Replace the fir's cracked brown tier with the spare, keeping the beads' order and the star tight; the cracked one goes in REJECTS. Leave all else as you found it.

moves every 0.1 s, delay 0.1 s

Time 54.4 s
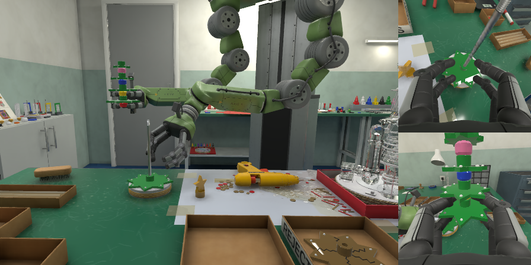C510 R442508441504500400400500496018t518484646i518518646m482517646r482484646e513499526 L475544412456566439410474536035t518525647i518474647m482475647r482526647e579503458

L526490507532462518500
L527491505532459516500
R502499499 L528492503531457515500t500498500i500503500m500503500r500497500
R504499496 L527493498529456513500t500496499i500505499m500505499r500495499
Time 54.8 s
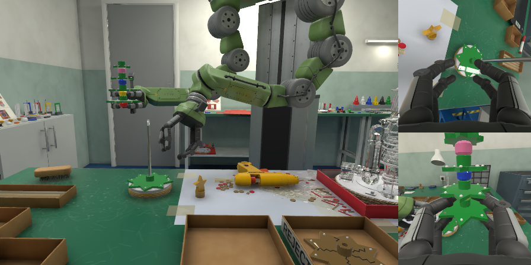C510 R442508441504500400400500496018t518484646i518518646m482517646r482484646e513499526 L485540415466581452418449473035t518525647i518474647m482475647r482526646e582502458

R508499492 L525495492528454510500t500498500i500502500m500502500r500498500
R514499484 L521497486526452508500
R520499475 L517499483525451506500
R525499468 L513500480523451504500
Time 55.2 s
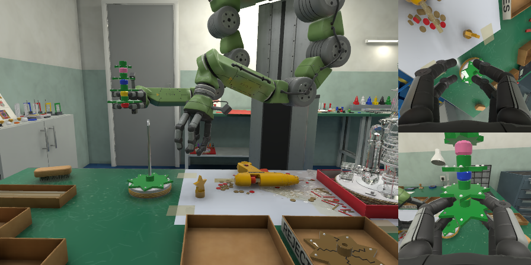C510 R445508437504500400400500496018t518484646i518518646m482517646r482484646e515499526 L495539413477592468464462415030t518523647i518477646m482477647r482523646e580501455

R529498464500499500500 L510501477521451501500
R531499463 L507502476518452499500
R530499463 L505503476516454497500
R529499465 L504503478512461496500
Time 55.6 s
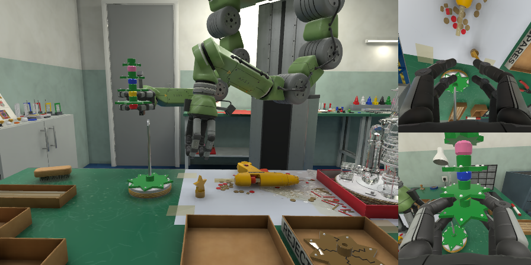C510 R456507422504500400400500496018t518484646i518518646m482517646r482484646e518500525 L499540404490599487531490405030t518523647i518477647m482477647r482523646e572498447

R527499467 L503502481509469496500
R523501474 L503501485505479497500
R517504482 L502500489503488498500
R509507491 L502500494501495499500
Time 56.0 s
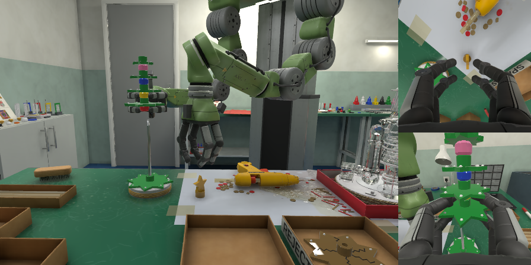C510 R466508409504500400400500496018t518484646i518518646m482517646r482484646e519500524 L501541396499600499570500429030t518523647i518477647m482477647r482523646e564494439

R504509497 L501500499500498500500
R501506500
hold
hold
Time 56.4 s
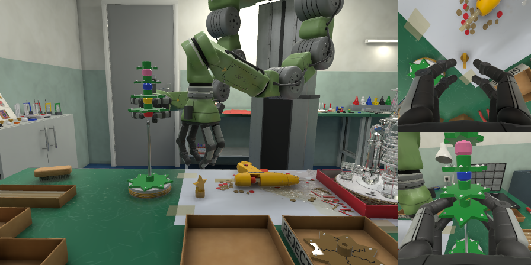C510 R468511406504500400400500496018t518484646i518518646m482517646r482484646e519501523 L501541395500600500574500433030t518523647i518477647m482477647r482523646e563494438

hold
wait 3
L500500501
hold
hold
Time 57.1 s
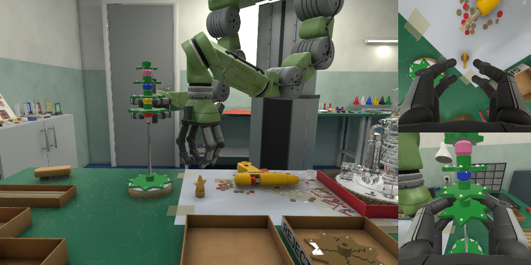C510 R468511406505500400400500495018t518484646i518518646m482517646r482484646e519501523 L501542395500600500574500432030t518523647i518477647m482477647r482523646e563494438

hold
R501501500 L501503500t500495500i500505500m500505500r500495500
R501503500499500501500 L501508500
R500504501t500513494i501481492m501483493r501517493 L501514501t500499500i500501500m500501500r500499500
R500504501 L501519501t500495498i500507498m500507498r500494498
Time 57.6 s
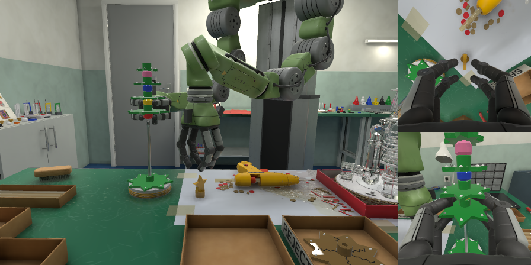C510 R468512406505500400400499495018t518484646i518518646m482517646r482484646e519501523 L501544395500600500574500432022t518519647i518481647m482481647r482519646e563495438

R501504501 L502521501t500499500i500501500m500501500r500499500
R501503501 L502521500
R501501501 L501517500i500499501
L501512501
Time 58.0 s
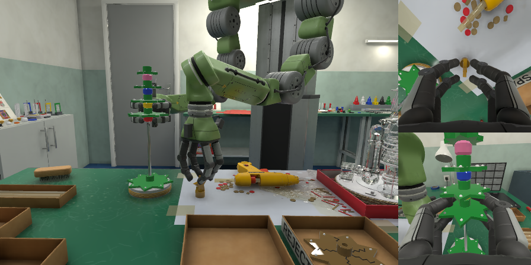C510 R468514406505500400400499495018t519484646i518517646m482517646r482484646e519502523 L501553395500600500574500432019t518518647i518482646m482483646r482518646e564497439

R501499500t500513495i501481493m501483494r501517494 L501505501
hold
hold
Lt500497500i500503500m500503500r500498500
Lt500495500i500505500m500505500r500496500
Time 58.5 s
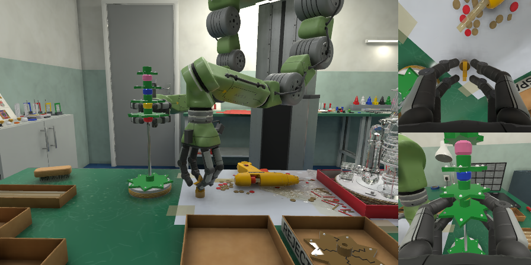C510 R468514406505500400400499495018t519483646i518517646m482517646r482483647e519502523 L501555395500600500574500432020t518518647i518482647m482482647r482518646e565498439

Lt500495500i500505500m500505500r500496500
Lt500495500i500505500m500505500r500496500
Lt500495500i500505500m500505500r500496500
Lt500495500i500505500m500505500r500496500
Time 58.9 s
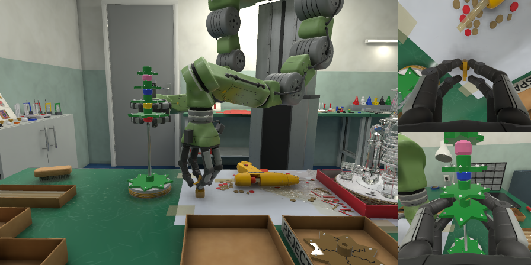C510 R468514406505500400400499495018t519483646i518517646m482517646r482483647e519502523 L501555395500600500574500432009t518512647i518487647m482487647r482514646e565498439

Lt500499500i500501500m500505500r500495500
Lt500498499i500502499m500501499r500499500
Lt500493497i500509496m500508496r500493497
Lt500489495i500516493m500514493r500487494
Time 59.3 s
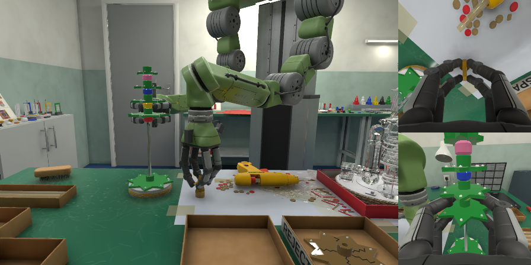C510 R468514406505500400400499495018t519483646i518517646m482517646r482483647e519502523 L501555395500600500574500432006t518510647i518489647m482490647r482512647e565498439

Lt500486493i500520490m500519491r500482491
hold
Lt500487494i500519491m500517492
hold
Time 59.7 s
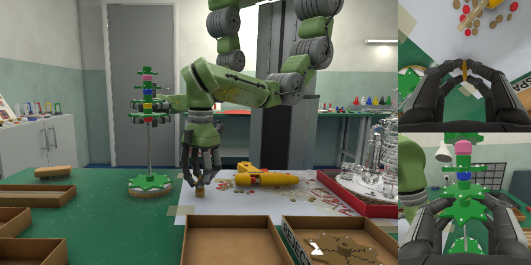C510 R468514406505500400400499495018t519483646i518517646m482517646r482483647e519502523 L501555395500600500574500432002t518509646i518490646m482492646r482510646e565498439

hold
R501503501i501482493m501484494r501517493 L501494501
R501509501t499512495i501482493m501484494r501516493 L501487501i500518492r500484493
R501519501 L501477500
R501526501i501483493m501485494r501516494 L501469500
R501532501i501483493m501485494r501516494 L500463500
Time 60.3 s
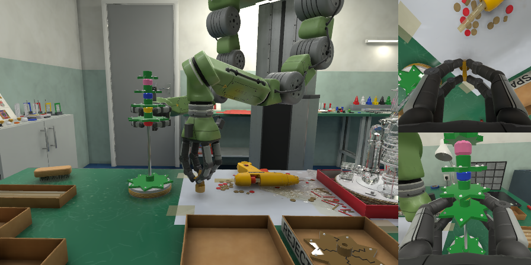C510 R468518406505499400400499495018t518483646i518517646m482517646r482484646e518503522 L501550395500600500574500432003t518509646i518490647m482492646r482510646e565497439

R500533501i501483493m501485494r501515494 L500460501t500488495m500516493r500485493
R501534501i501483493m501484494r501515494 L501459501
R501533501i501483493m501484494r501515494 L501458501
R501534501e495504495 L500458500e494471496
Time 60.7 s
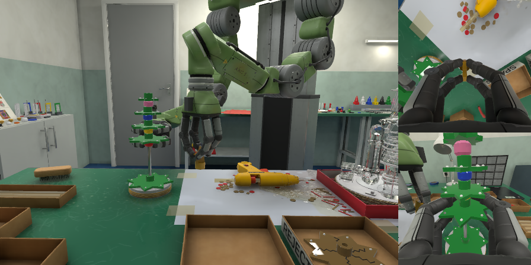C510 R468532406505499400400499495018t518483646i518517646m482517646r482484646e516505520 L501534395500600499574500432003t518509647i518490647m482492646r482510646e563492438

R501532501e495505495 L500459501e495465496
R501527500e495505495 L499458501e496462497
R501520500e496505495 L497459502e495462497
R500514501 L492462502e492463497
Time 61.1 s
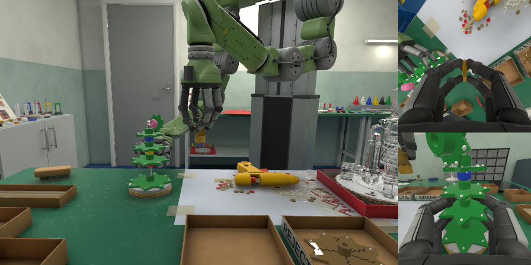C510 R468545406504499400400499496018t518483646i518518646m482517646r482484646e513508517 L501517395500600500574500433003t518509647i518490647m482492646r482510646e562479437

R500510501t500509497i501487496m501488496r501512496e495498495 L486467503e488465496
R500505500t500503499i500496499m500496499r500504499e497500497 L478475505e483470495
Rt500499500i500501500m500501500r500499500 L472483506e479475495
R501499500t500499500i500501500m500501500r500499500e498499498 L467491507e476481495
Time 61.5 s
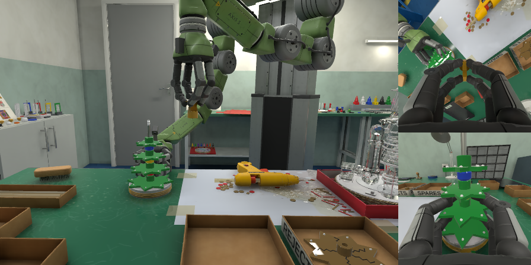C510 R468550406504499400400499496019t518483646i518518646m482518646r482483647e511509515 L495504396500600500574500432003t518509647i518490647m482492646r482510646e557465436

Rt500498500i500502500m500502500r500499500 L465496507
Rt500498500i500502500m500502500r500498500 L465500508
R501500501501500500500t500497500i500503500m500503500r500497500 L466500507
R501504501504500500500i500502500 L467501507
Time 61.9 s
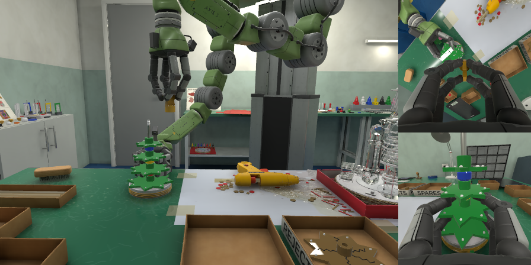C510 R468550406504499400400499496024t518480647i518520646m482520647r482481647e511508515 L481502399501600500574499433003t518509647i518490647m482492646r482510646e547459434

R500508502507500500500r500497500 L469501506
R501509502t500499500 L476501506
R502509502502500500500 L484500504
R503509502m500501500 L493500502
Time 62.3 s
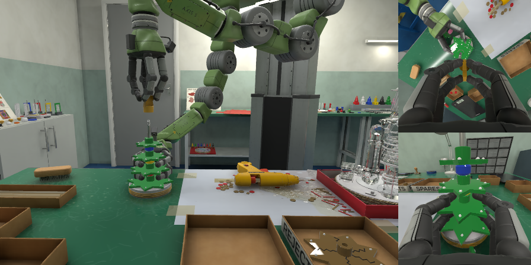C510 R468552406504506400400500496028t518478647i518522647m482522647r482477647e511508515 L468502401501600500574499433003t518509647i518490647m482492646r482510646e536456433

hold
hold
Rr500500499
R503508503m500502500
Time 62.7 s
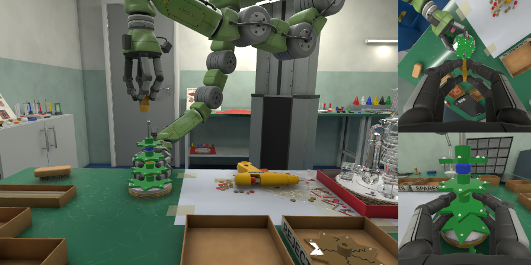C510 R468553406504506400400500496029t518478647i518522647m482522646r482477647e511508515 L466502402500600500574500432003t518509647i518490647m482492646r482510646e535456433

hold
L500500499
L500500499
L500500499
Rm500503501
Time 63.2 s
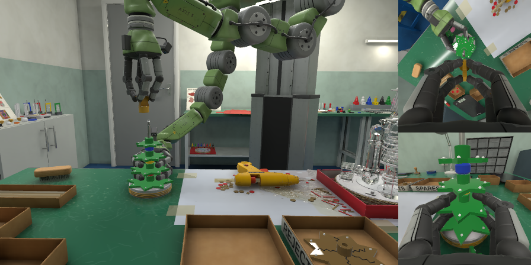C510 R468553406504506400400500496029t518478647i518522647m482522646r482477646e511508515 L466503402500600500574500432003t518509647i518490647m482492646r482510646e535456433

hold
Rr500500501
L501501501
L503504504
Rr500499500 L504507507
L505510508
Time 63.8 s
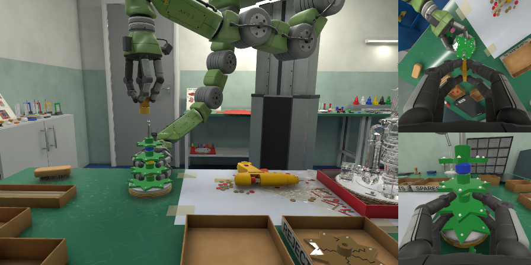C510 R468553406504506400400500496029t518478647i518522647m482522647r482477647e511508515 L467504403500600500574500432003t518509647i518490647m482492646r482510646e535457433

L504510506
L503511503
Rm500503501 L501510501
L500509500
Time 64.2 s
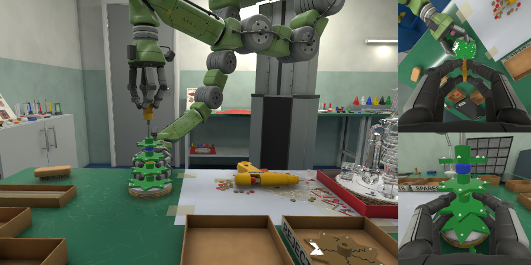C510 R468553406504506400400500496029t518478647i518522647m482522647r482477647e511508515 L468508405500600500574500432003t518509647i518490647m482492646r482510646e537461435

L500505500501507500500
Rm500503500 L501502500500519500500
L500502500500532500500
L500502500500543500500
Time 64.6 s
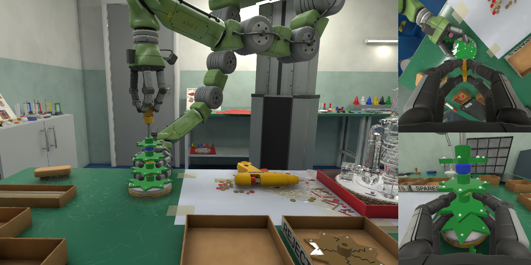C510 R468553406504506400400500496029t518478647i518522647m482523647r482478647e511508515 L468510405500600500561500421002t518509647i518490647m482492646r482511646e537461435

L500501499500550500500
L500502499500553500500
Rr500498500 L500502500500553500500
Rm500503501 L500502499500553500500
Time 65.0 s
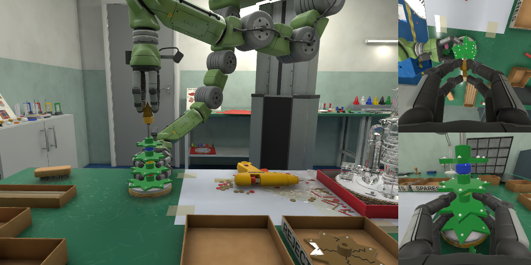C510 R468553406504506400400500496029t518478647i518522647m482523646r482478647e511508515 L468510405500600500496500400002t518509647i518490647m482492646r482511646e538458435

L500502499500552500500e500500500
L500502499500552500500
Re501501501 L500502500500553500500e500504500
L500502500500553500500
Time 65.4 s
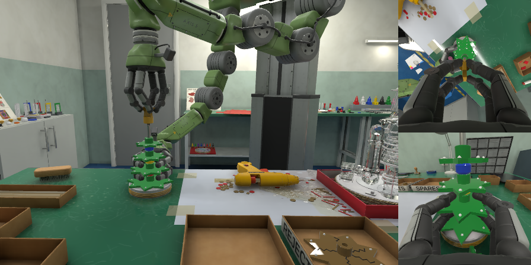C510 R468553406504506400400500496029t518478647i518522647m482523647r482478646e511509515 L468510405500600500430500428002t518508647i518490647m482492646r482511646e538457435

L500502500500542500500t500494498i500509497m500508497r500492497e500501500
L500502500500522500500t500501500i500501500m500501500r500499500
Li500499500m500499500r500501500
Rr500497500 Lt500502500i500499500m500499500r500502500
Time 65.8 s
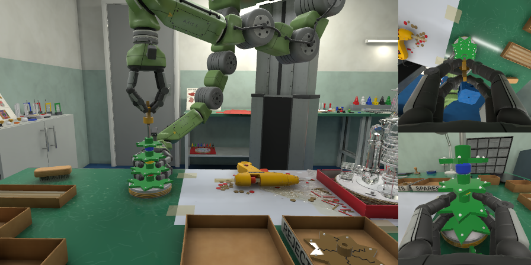C510 R468553406504506400400500496029t518478647i518522647m482523647r482478646e511509515 L468510405500600500405500468005t518509647i518488647m482491647r482511646e538457435

Lt500502500i500499500m500498500r500502500
Lt500503500i500498500m500498500r500503500
Lt500509500i500492499m500491500r500508500
L500499500t500513500i500488499m500486500r500514500
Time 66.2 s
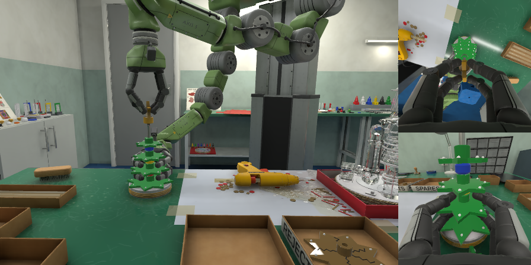C510 R468553406504506400400500496029t518478647i518522647m482522647r482477646e511509515 L468510405500600500405500468010t518512647i518486647m482488647r482514646e538457435

Lt500516500i500484500m500483500r500517501
Rm500504500 Li500489500r500511500
Lr500505500
hold
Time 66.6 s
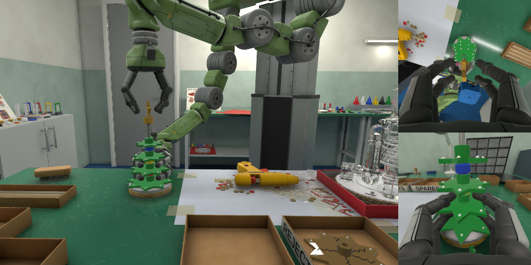C510 R468553406504506400400500496029t518478647i518522647m482522646r482477646e511509515 L468510405500600500405500468041t518529647i518472647m482472647r482530647e538457435

Rm500505501r500498501
hold
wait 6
L501498479500496500500
L500497461500492500500
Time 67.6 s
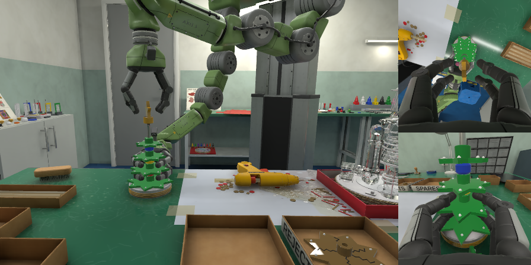C510 R468553406504506400400500496029t518478647i518522647m482523646r482477647e511509515 L468510405500600500405500468043t518530647i518470647m482470647r482530647e538457435

Rm500504501e500499500 L490497460500489500500e482491476
Re500499500 L478500477500489500500e476490482
L468499500499489500500
Rr500497500 L466499520499489501500
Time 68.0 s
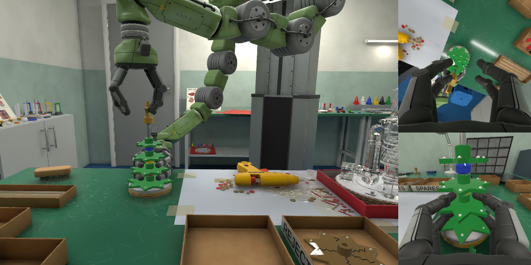C510 R468553406504506400400500496029t518478647i518522647m482523647r482478647e511508515 L464510392501600500410501456043t518530647i518470647m482467647r482530647e531453427

L473500536500489501500m500504499
L486501542500489501500
L505500535500490501500m500501500
L522501523500490500500m500499500
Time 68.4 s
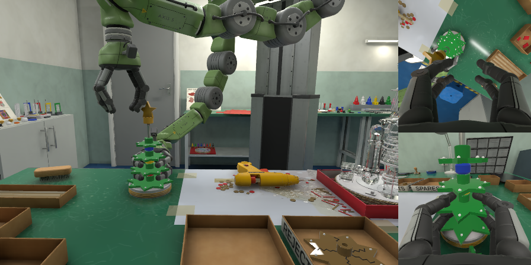C510 R467553406504506400400500496029t518478647i518522647m482522646r482477647e511508515 L453509403500600500418500442042t518530647i518472646m482471646r482530647e524451432

L537502503500489500500i500497500m500499500
L543502484500489500500i500496501e532517497
L540501467501489499500i500495501
L530500458501489499500
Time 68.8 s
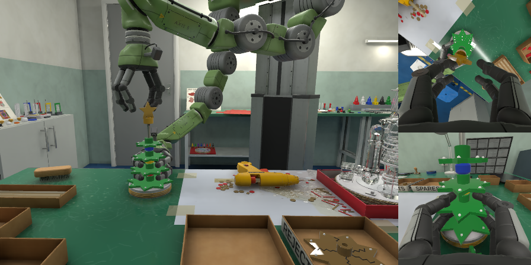C510 R468553406504505400400500496029t518478647i518522647m482523647r482477647e511508515 L464509406499600499428499431043t518530647i518471646m482470646r482530647e535461435

Rm500504501 L510501460501489499500i500499500
L491501468500489499500i500501500
L472500485499489500500m500503500
L461500502499490500500
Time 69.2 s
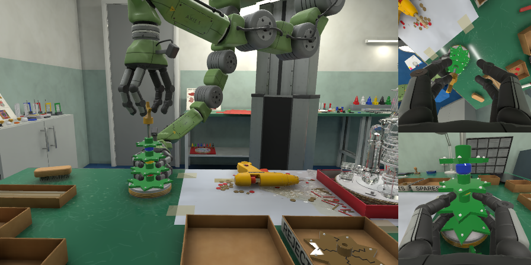C510 R468553406504506400400500496029t518478647i518522647m482523647r482478646e511507514 L470510391500600501440501420045t518530647i518469647m482467647r482530647e536459427

L461500520499490500500m500505500
L469500531499489501500m500502500
L488500535500489501500m500500499
L509500531500489501500i500499500m500499500
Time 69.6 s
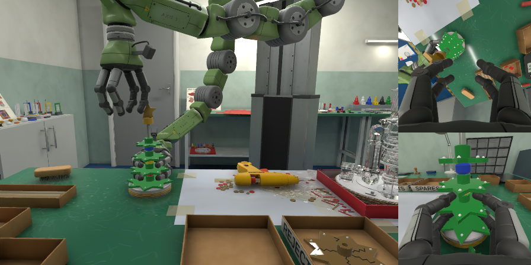C510 R467553406504506400400500496029t518478647i518522647m482523647r482477646e511507515 L455510396501600500452500412043t518530647i518471647m482471647r482530647e525452428

L531502518500489500500
L546502505500489500500i500496500
L550501488501489500500
L545500476501489500500i500497500
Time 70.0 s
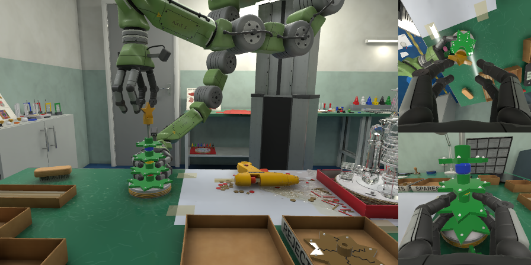C510 R467553406504505400400500496029t518478647i518522647m482523647r482477646e511507515 L464510405500600499467499406043t518530647i518471646m482470647r482530647e534463434

L527500468500490499500i500499500
L506501467500490499500i500501500
Rr500496501 L482501473500489499500
Rm500503500 L465500483500489499500
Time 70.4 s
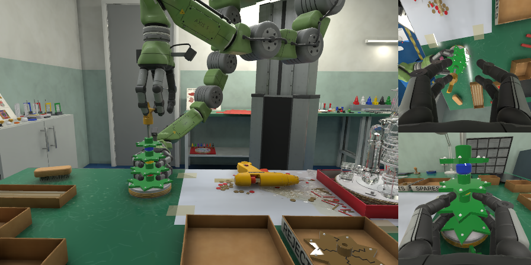C510 R468553406504506400400499496029t518478647i518522647m482524647r482478646e511507514 L475510394500600500481500402045t518530647i518469646m482467647r482530647e541466430

L457499499500489500500m500504499
Rm500502500 L459500514499489501500
L475500526499489501500
Rm500503501 L494500532499489501500m500499500
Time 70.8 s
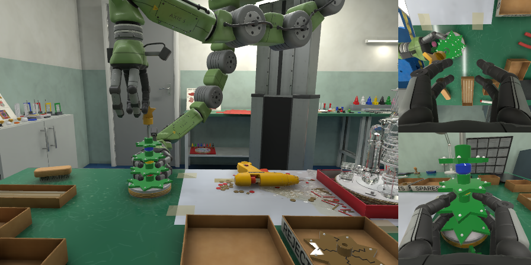C510 R467553406504506400400500496029t518478647i518522647m482523646r482477647e511507515 L460510392501600500497500400043t518530647i518471646m482471646r482530647e528457426

L519501531500489501500i500497501
Re499501499 L538501525500490500500i500496501e533530519
Re499502499 L550502512501489500500i500495501e541525513
L551501498501489500500
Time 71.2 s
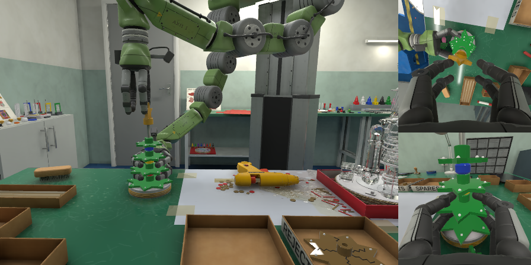C510 R467553406504505400400500496029t518478647i518522647m482523647r482477647e511507515 L465510403500600500512500401043t518530647i518471647m482470646r482530647e534465433

L538501483501489499500i500499500
L520501473500490499500i500501500
Rm500502500 L496501468500490499500m500503500
L476500470500489499500
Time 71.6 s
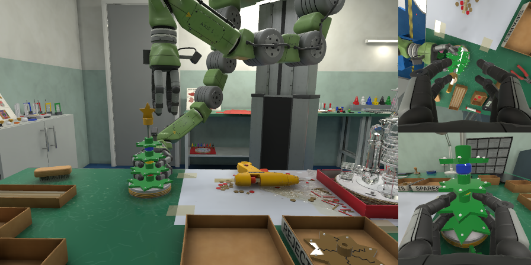C510 R468553406504506400400499496029t518478647i518522647m482523647r482478647e511508515 L480510398500600500527500404045t518530647i518469647m482467647r482530647e545470433

L462499480500489499500m500505500
L457500494500489500500
Rm500501501 L466500512499489501500m500499500
Rr500496500 L481499526499489501500i500499500m500499500
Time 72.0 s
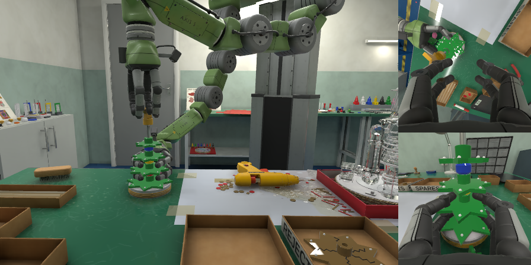C510 R467553406504506400400500496029t518478647i518522647m482523646r482477647e511508515 L467511390501600501542500409043t518530647i518471647m482471647r482530647e533462426

L505501536499489501500
L521501536500490501500
Rm500502500 L521501524i500496501
L510500509500498500500i500497500
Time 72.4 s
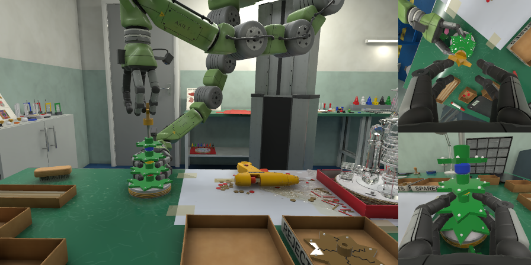C510 R467553406504506400400500496029t518478647i518522647m482522647r482476646e511508515 L466510402500600500555500417043t518530647i518471647m482470647r482530647e534467432

Rr500497501 L502500501i500499500
Li500501500
hold
hold
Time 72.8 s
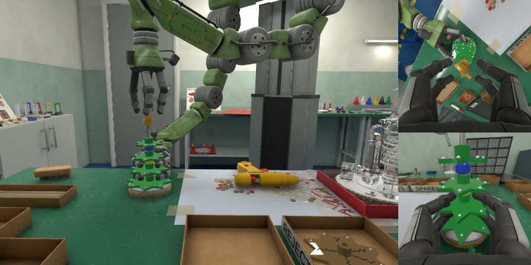C510 R467553406504506400400500496029t518478647i518522647m482523647r482477647e511508515 L468510404500600500557500418045t518530647i518469647m482470647r482530647e536469434

L501500499500497500500
L501500499500492500500
L500500500500484500500
L500500501500477500500
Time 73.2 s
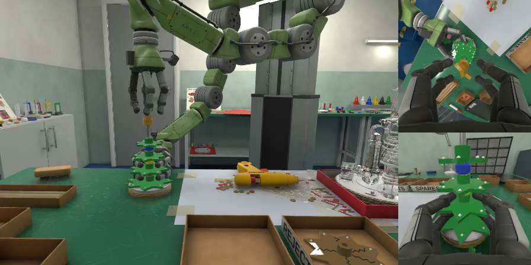C510 R467553406504506400400500496029t518478647i518522647m482523647r482477647e511508515 L468511404500600500561500421044t518530647i518470647m482470647r482530647e536469434

L500501501500469500500
Rr500497500 L500501501500464500500t500496500i500503500m500503500r500497500
L500500501500466500500t500491500i500509500m500508500r500492500
L500500501500472500500t500494500i500505500m500505500r500494500
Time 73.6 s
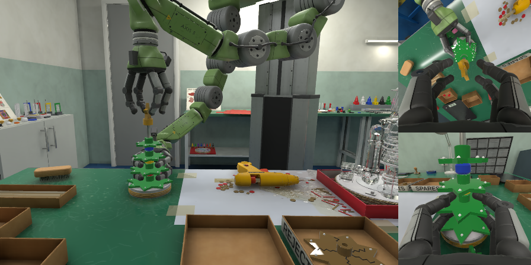C510 R467553406504506400400500496029t518478647i518522647m482523647r482477647e511508515 L468511405500600500588500452042t518529647i518471647m482471647r482530647e535471434

L500500500500480500500t500495498i500508498m500507498r500493498
L500500500501488500500t500497500i500503500m500502500r500498500
L501500500500494500500t500495500i500505500m500504500r500496500
L501500500m500503501r500497501
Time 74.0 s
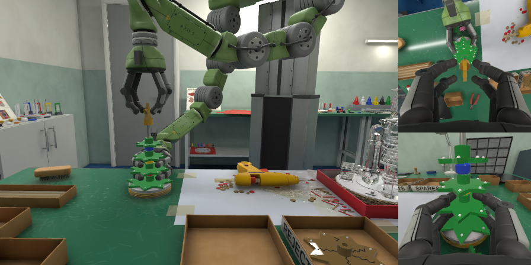C510 R467553406504506400400500496029t518478647i518522647m482523647r482477646e511508515 L468511405500600500598500481026t518521646i518479646m482478646r482522646e535472434

Rr500498501 Lt500495500i500505500m500504500r500496500
Lt500495500i500505500m500504500r500496500
Lt500495500i500505500m500505500r500495500
Lt500495500i500505500
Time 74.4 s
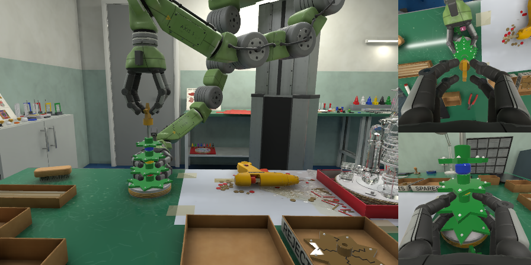C510 R467553406504506400400500496029t518478647i518522647m482523647r482477647e511508515 L468511405500600500598500483016t518515647i518483647m482482646r482518646e535472434

Lt500495500i500505500m500505500r500495500
Lt500495500i500505500m500505500r500495500
Lt500501500i500505500m500505500r500495500
Lt500501500i500501500m500505500r500495500
